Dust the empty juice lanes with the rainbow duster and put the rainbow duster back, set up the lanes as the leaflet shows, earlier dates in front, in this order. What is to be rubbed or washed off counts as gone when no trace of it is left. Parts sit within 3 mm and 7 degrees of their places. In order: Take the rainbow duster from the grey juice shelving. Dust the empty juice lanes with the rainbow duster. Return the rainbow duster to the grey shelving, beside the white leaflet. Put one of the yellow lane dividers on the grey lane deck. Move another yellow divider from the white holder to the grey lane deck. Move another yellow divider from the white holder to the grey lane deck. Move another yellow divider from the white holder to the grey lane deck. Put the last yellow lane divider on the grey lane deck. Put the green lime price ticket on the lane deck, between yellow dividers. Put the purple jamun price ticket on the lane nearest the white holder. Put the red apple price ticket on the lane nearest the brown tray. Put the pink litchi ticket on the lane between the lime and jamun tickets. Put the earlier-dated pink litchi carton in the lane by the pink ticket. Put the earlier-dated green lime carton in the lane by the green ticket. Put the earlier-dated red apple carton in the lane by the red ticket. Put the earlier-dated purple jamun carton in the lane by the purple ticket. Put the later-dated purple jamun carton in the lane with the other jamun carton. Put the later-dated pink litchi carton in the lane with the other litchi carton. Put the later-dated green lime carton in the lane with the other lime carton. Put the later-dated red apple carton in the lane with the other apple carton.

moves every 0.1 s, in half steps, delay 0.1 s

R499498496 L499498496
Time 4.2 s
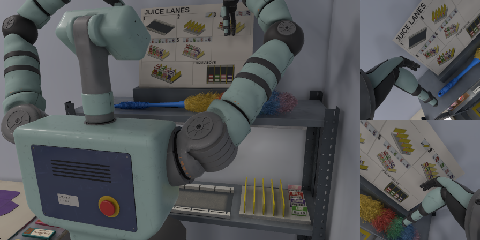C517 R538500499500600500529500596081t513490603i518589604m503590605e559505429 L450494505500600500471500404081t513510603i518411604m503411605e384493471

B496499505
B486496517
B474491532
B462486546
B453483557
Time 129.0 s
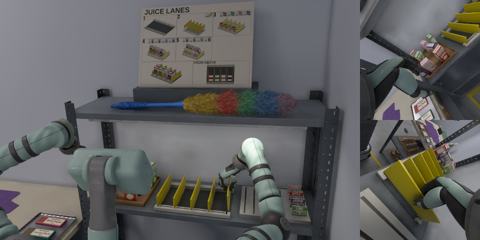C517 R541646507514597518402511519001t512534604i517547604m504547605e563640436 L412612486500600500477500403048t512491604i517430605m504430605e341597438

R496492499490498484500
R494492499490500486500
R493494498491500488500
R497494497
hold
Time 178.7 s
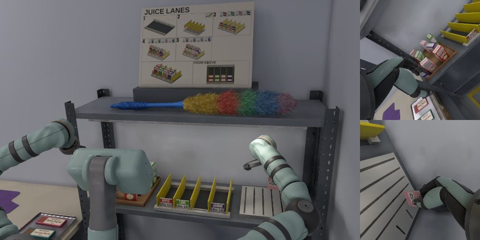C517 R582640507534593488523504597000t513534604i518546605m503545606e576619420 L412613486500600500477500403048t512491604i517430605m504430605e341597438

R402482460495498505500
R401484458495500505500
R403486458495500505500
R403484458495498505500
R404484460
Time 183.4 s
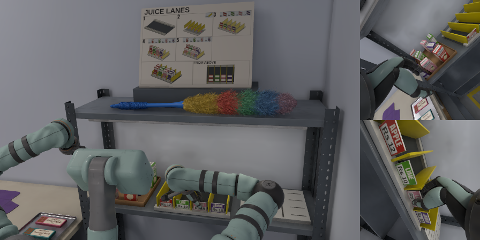C517 R511654491542590496512499599000t513533604i518546605m504544605e559615439 L411613487500600500477500403048t512491604i517430605m504430605e341597439

R501488498
R501476498
R501476498497500503500
R501482496494498508500
R503486497490498511500
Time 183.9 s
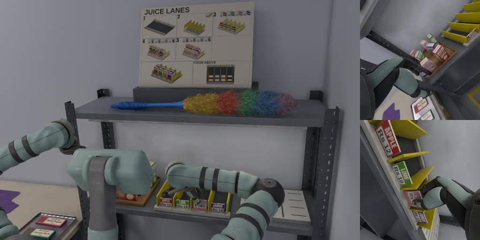C517 R511650491542591494512501599000t513533604i518546605m504544606e559613439 L411613487500600500477500403048t512491604i517430605m504430605e341597439

R505490497488498511500
R503490497487498514500
R503490497487498514500
R503490495489496513500
R503492495490498511500
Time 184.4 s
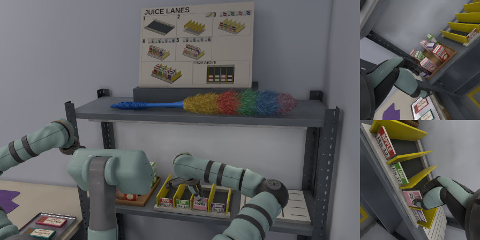C517 R512648490531594485509513599000t513533604i518546605m504544605e561613437 L411613487500600500477500403048t512491604i517430605m504430605e341597439

R501494498495500505500
R501496498499500502500
hold
hold
R499500502500502498500
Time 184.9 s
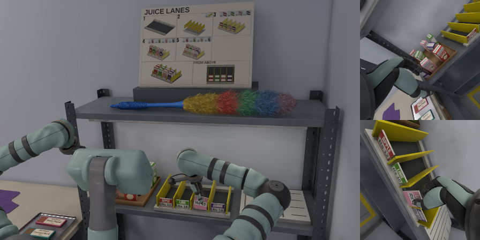C517 R512647490526595481507518598000t513533604i518546605m504544605e562613436 L411613487500600500477500403048t512491604i517430605m504430605e341597439

R498504507497504497500
R498506509495506497500
R498506509495504497500
R501504506
R501504504
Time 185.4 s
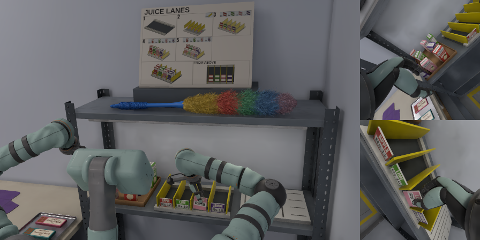C517 R512649492528593476511521597000t513533604i518546605m504544605e559613439 L411613487500600500477500403048t512491604i517430605m504430605e341597439

R500502502
R502502501502502500500
R501502498509500496500
R500500492515500492500
R501500487517500492500e504512499
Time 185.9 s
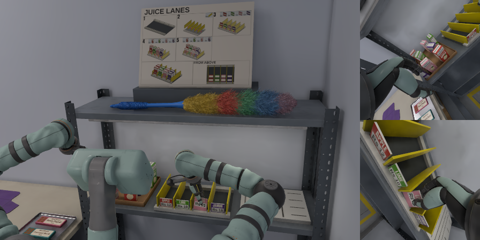C517 R512651493529593479512518598000t513533604i518546605m504544606e559614439 L411613487500600500477500403048t512491604i517430605m504430605e341597439

R501500489516498490500
R498504492512498491500
R496506493508500492500
R494508493506500490500
R495508495506500490500
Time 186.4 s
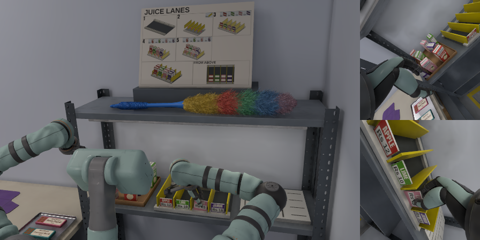C517 R512652492537592491512505599000t513533604i518546605m504545606e560615439 L411613487500600500477500403048t512491604i517430605m504430605e341597439

R497504497
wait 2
Rt500505498i500497499m500497499
Rt499500500i500499500m500499500
Rt500499500i500501500m500501500
Rt500498500i500502500m500502500
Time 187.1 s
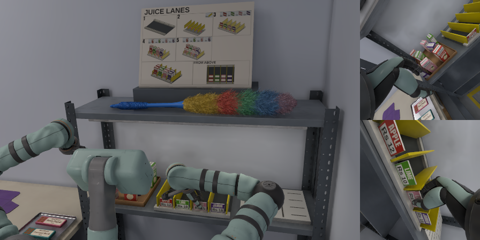C517 R511654491541591493512502599000t513532604i518546605m504545606e559615440 L411613487500600500477500403048t512491604i517430605m504430605e341597439

Rt500498500i500503500m500503500
Rt500498500i500503500m500503500
Rt500494500i500506500m500508500
hold
hold
